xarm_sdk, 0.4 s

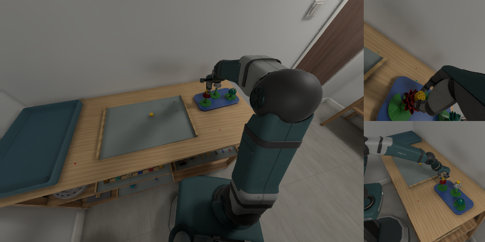R 640 81 125, 0 0 -100, 99 11 0, 9, tips 15 30 125, 16 62 125, 7 45 70. Camera 14 180 615, 60 6 -80, 10 -99 0
arm.set_servo_cartesian([640.5, 80.8, 124.6, -179.9, 0.0, 96.4])
arm.set_gripper_position(79)
arm.move_thumb(14.8, 29.7, 124.6)
arm.move_index(16.1, 62.2, 125.0)
arm.move_middle(6.5, 44.9, 69.6)

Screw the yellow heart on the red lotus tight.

arm.set_servo_cartesian([640.3, 81.0, 124.6, -179.8, -0.2, 96.5])
arm.set_gripper_position(141)
arm.move_thumb(13.8, 25.3, 124.8)
arm.move_index(17.3, 67.5, 125.2)
arm.move_middle(6.5, 44.8, 68.8)
